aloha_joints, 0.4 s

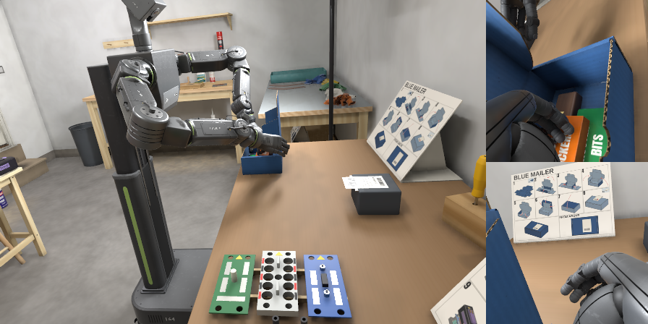R joints 52 61 -79 108 31 -19 103, 533 -148 979, 13 75 -64, 99 -16 1, 46, tips 13 10 105, 17 68 106, 3 69 105, -11 68 102, -23 70 92. L joints 93 24 -129 110 36 -33 71, 441 5 914, -2 3 -100, -65 76 3, 40, tips 13 -13 104, 18 -66 106, 3 -66 105, -11 -67 102, -23 -68 92. Torso joints 814. Base. Camera 552 -1204 1360, -13 92 -38, 99 10 -10
[1.618, 0.420, -2.245, 1.926, 0.621, -0.578, 1.244, 0.50, 0.013, -0.013, 0.104, 0.018, -0.066, 0.106, 0.003, -0.066, 0.105, -0.011, -0.067, 0.102, -0.023, -0.068, 0.092, 0.906, 1.065, -1.375, 1.891, 0.533, -0.340, 1.794, 0.57, 0.013, 0.010, 0.105, 0.017, 0.068, 0.106, 0.003, 0.069, 0.105, -0.011, 0.068, 0.102, -0.023, 0.070, 0.092, 0.814, 0.000, 0.000, 0.000]

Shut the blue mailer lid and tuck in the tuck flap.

[1.613, 0.405, -2.258, 1.907, 0.641, -0.572, 1.237, 0.55, 0.013, -0.013, 0.104, 0.018, -0.072, 0.106, 0.003, -0.068, 0.106, -0.011, -0.066, 0.102, -0.023, -0.068, 0.092, 1.052, 1.137, -1.458, 1.933, 0.603, -0.318, 1.613, 0.73, 0.013, 0.002, 0.105, 0.017, 0.077, 0.106, 0.003, 0.077, 0.105, -0.011, 0.077, 0.102, -0.023, 0.078, 0.091, 0.813, 0.000, 0.000, 0.000]
